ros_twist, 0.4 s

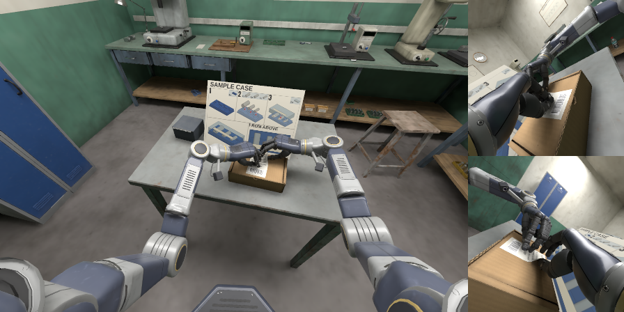R 599 -109 85, 11 65 -75, 17 73 66, 13, tips 16 34 123, 24 62 125, 6 62 125, -10 40 60, -22 40 54. L 561 -71 76, 17 -55 -82, -23 78 -58, 0, tips 14 -45 121, 24 -48 125, 5 -50 125, -10 -40 66, -21 -39 59. Base. Camera 113 3 594, 69 2 -73, 3 -100 0

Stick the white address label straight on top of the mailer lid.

right_twist: {linear: {x: 0.000, y: 0.001, z: 0.004}, angular: {x: 0.00, y: 0.00, z: 0.00}}
right_gripper: {position: 0.028}
right_thumb: {thumb_x: 0.000, thumb_y: -0.013, thumb_z: 0.000}
right_index: {index_x: 0.000, index_y: 0.000, index_z: 0.000}
right_middle: {middle_x: 0.000, middle_y: 0.000, middle_z: 0.000}
right_ring: {ring_x: 0.000, ring_y: -0.001, ring_z: 0.002}
right_little: {little_x: 0.002, little_y: -0.004, little_z: 0.010}
left_twist: {linear: {x: 0.000, y: -0.001, z: -0.002}, angular: {x: 0.00, y: 0.00, z: 0.00}}
left_gripper: {position: 0.000}
left_thumb: {thumb_x: 0.005, thumb_y: -0.024, thumb_z: -0.017}
left_index: {index_x: -0.008, index_y: 0.019, index_z: -0.010}
left_middle: {middle_x: 0.000, middle_y: 0.014, middle_z: -0.010}
left_ring: {ring_x: 0.000, ring_y: 0.000, ring_z: -0.009}
left_little: {little_x: 0.000, little_y: -0.001, little_z: -0.003}
cmd_vel: {linear: {x: 0.000, y: 0.000}, angular: {z: 0.000}}
